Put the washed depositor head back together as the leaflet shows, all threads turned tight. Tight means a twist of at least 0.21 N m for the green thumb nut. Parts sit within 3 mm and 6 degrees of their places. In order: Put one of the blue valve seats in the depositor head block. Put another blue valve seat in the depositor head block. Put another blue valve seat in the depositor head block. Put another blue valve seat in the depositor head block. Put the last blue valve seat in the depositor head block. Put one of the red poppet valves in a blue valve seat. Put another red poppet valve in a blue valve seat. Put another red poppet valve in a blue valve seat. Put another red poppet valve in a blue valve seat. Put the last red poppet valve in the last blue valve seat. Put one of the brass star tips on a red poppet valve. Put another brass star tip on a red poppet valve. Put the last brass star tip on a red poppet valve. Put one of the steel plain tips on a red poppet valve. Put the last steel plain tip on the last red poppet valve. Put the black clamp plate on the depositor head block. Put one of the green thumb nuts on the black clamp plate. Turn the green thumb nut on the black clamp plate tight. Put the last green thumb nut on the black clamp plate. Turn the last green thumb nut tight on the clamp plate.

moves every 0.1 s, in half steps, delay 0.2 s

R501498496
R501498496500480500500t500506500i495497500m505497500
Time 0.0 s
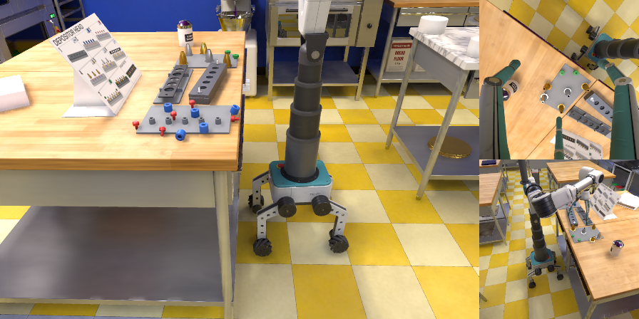C534 R491556696500600500504500400175t500404700i583548700m417548700e564496744

R501496496500450500500t500512500i490494500m510494500
R502496498500422500500t500511500i490494500m510494500
R502496498500408500500t500511500i491495500m509495500
R501498496500402500500t500511500i490495500m510495500e499522508
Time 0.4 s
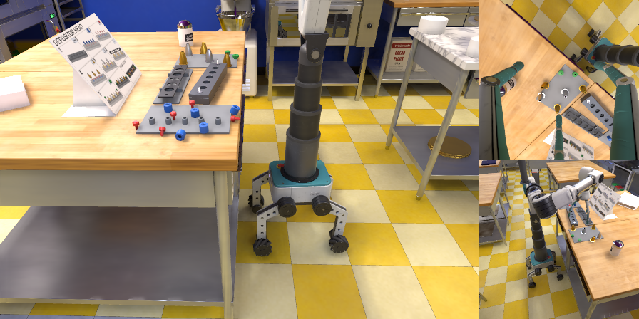C534 R491556696500600500518500402160t500414700i575543700m425543700e564497744

R501498496500400502500t500511500i491495500m509495500
R501498496500418502500t500511500i491495500m509495500
R501496496500446500500t500511500i491494500m509494500
Rt500511500i491494500m509494500
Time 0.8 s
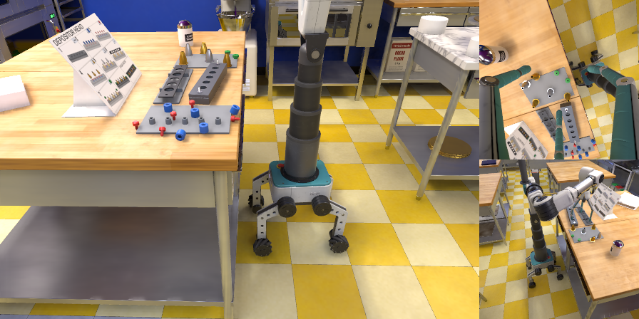C534 R491556696500600500565500424132t500428700i563536700m437536700e562499745

Rt500511500i490494500m510494500
Rt500511500i490495500m510495500
Rt500511500i490495500m510495500
Rt500512500i490494500m510494500
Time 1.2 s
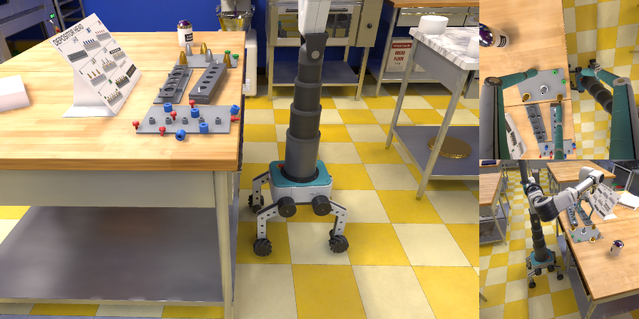C534 R491556696501600500577499436102t500444700i550529700m450529700e562500746

Rt500512500i490494500m510494500
Rt500512500i490494500m510494500
R501496494t500512500i489494500m511494500
R501494494t500506500i489494500m511494500
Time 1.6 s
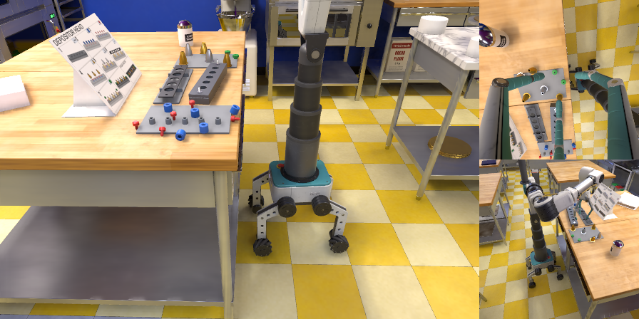C534 R491556696501600500577499436071t500460700i537522700m463522700e562500746

Rt500506500i495497500m505497500
Rt500502500
Rt500507498i493496498m507496498
Rt500502500i498499500m502499500
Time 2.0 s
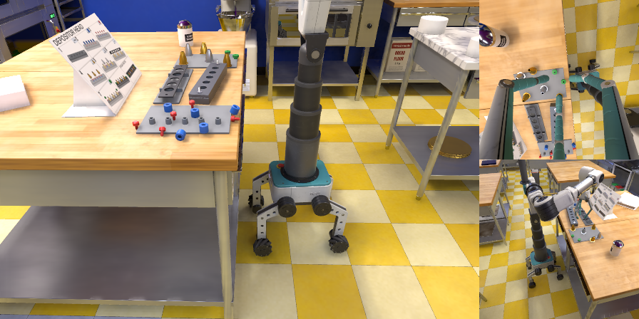C534 R491556696501600500577499436048t500470700i527516700m473516700e562500745

Rt500504499i495497499m505497499
Rt500498501i501501501m499501501
B500503500
B501508500
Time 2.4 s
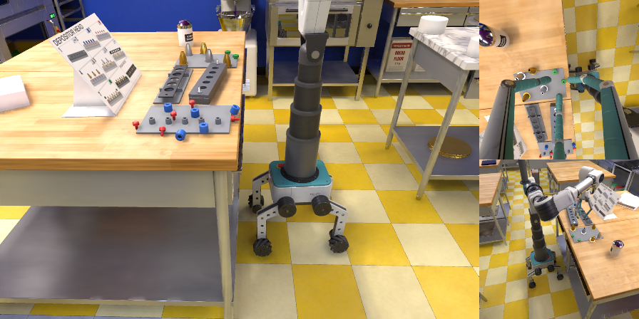C534 R491556696501600500577499436038t500474699i522513699m478513699e562500745

Rm499500500 B502515500
B502522500
B502528500
B503534500
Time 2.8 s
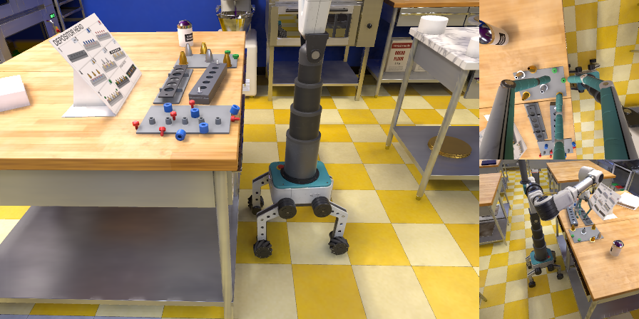C534 R491556693501600499577499436042t500472700i524514700m476514700e561499742

B504540500
B505545500
B505550500
R499496494 B505555500
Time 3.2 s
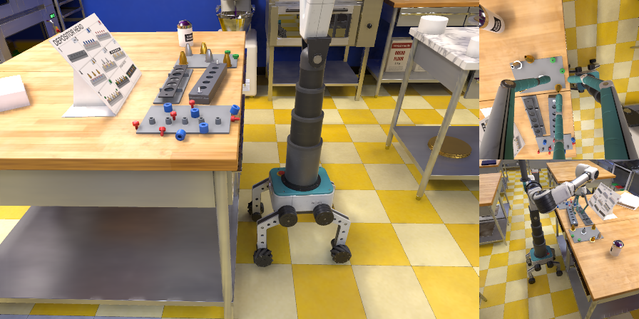C534 R490556677501600500577499436042t500472700i524514700m476514700e561498728

B506560499
B506563499
B507567500
B507570500
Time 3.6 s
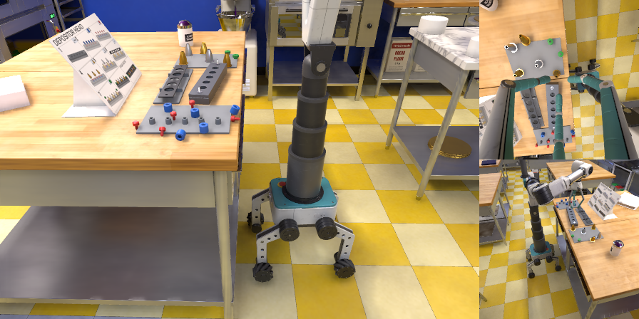C534 R489556653501600500577499436042t500472700i524514700m476514700e559498706

B507572500
B507574500
B507575500
B507576500
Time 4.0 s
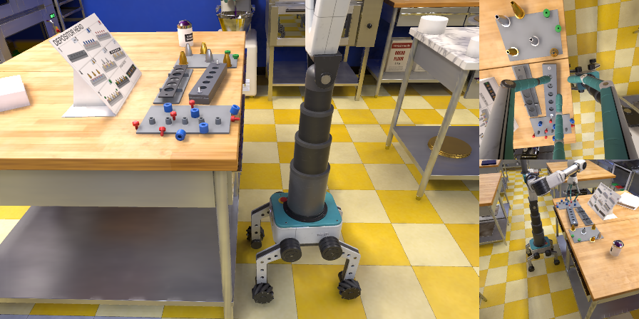C534 R487556623501600500577499436042t500472700i524514700m476514700e558498677

B507576500
B508576500
B508575499
B507573499
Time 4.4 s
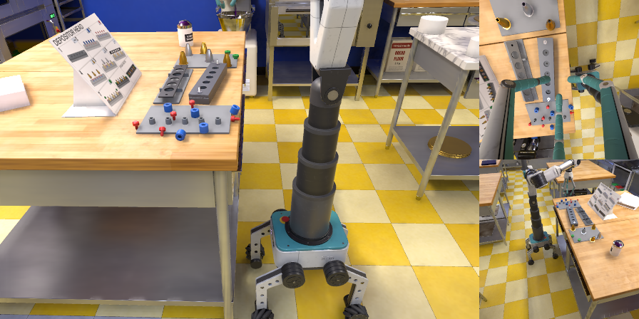C534 R485556592501600500577499436042t500472700i524514700m476514700e556499645

B506571500
B506568500
R502498500 B506565500
B506562500
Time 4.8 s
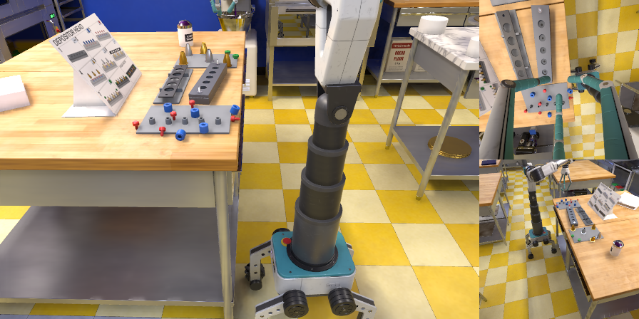C534 R484556561501600500577499436042t500472700i524514700m476514700e555499614

B506558500
B506553500
B505547500
B504542500
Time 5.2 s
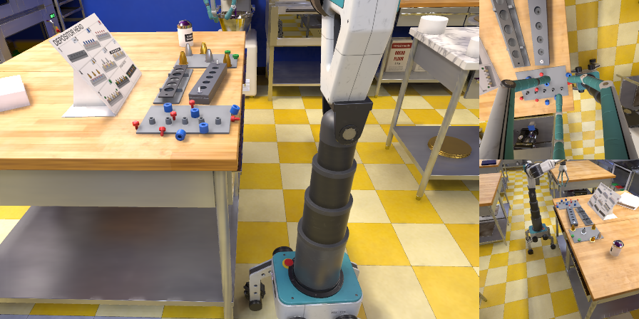C534 R482556536501600500577499436042t500472700i524514700m476514700e553500588

B503536500
B503531500
B502524500
B502518500
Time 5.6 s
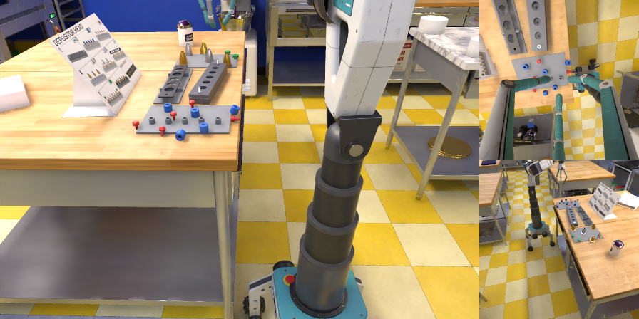C534 R481556519501600500577499436042t500472700i524514700m476514700e552501570

B501511500
B501505500
hold
hold
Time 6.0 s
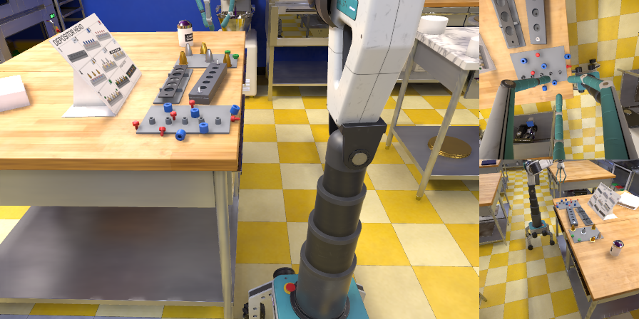C534 R480556512501600500577499436042t500472700i524514700m476514700e552501562

hold
hold
hold
hold
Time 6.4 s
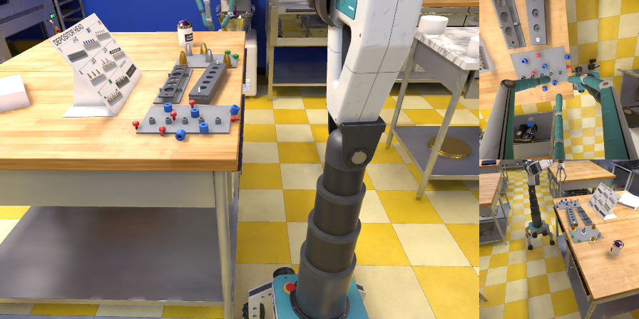C534 R480556513501600500577499436042t500472700i524514700m476514700e552501562

R501506494e506510501
R501522496e510514499
R501542496e514522496
R502554498e514532496
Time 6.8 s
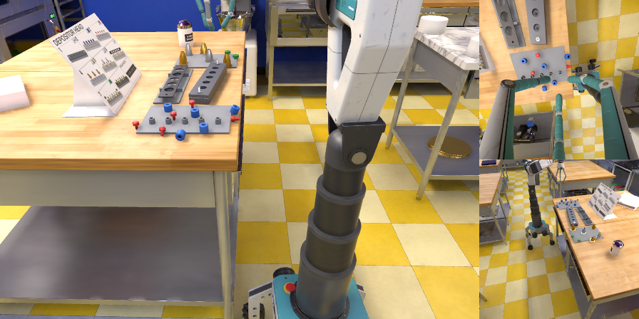C534 R480556512501600500577499436042t500472700i524514700m476514700e552499562

R499554496e512538496
R500552498e512542496
R499550496e512542496
R502550498e511542494
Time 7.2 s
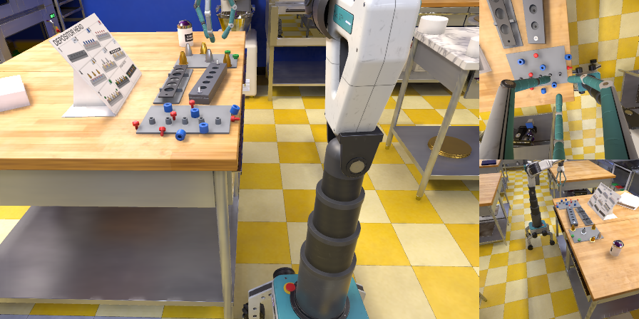C534 R480565512501600500577499436042t500472700i524514700m476514700e553502561

R501540496e513538492
R504526497e515524492
Re511514494
R502500498
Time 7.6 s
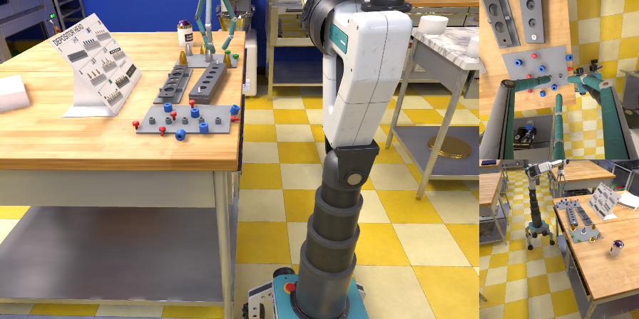C534 R480573512501600500577499436042t500472700i524514700m476514700e555507559

hold
hold
R512508502501500504500
R523522507501498510500e544538514
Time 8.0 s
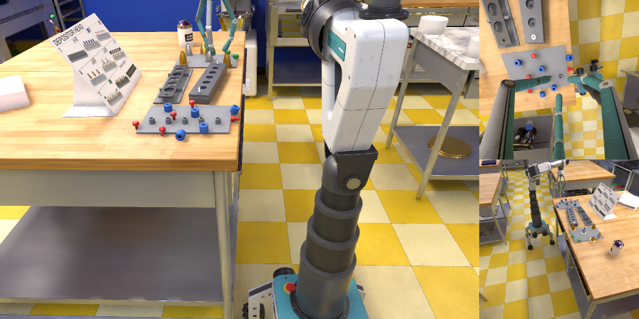C534 R480573512501600500577499436042t500472700i524514700m476514700e556508558

R536554513503496518500e587524503
R545586516504494524500e618510491
R551610517504494524500
R553624516501496522500
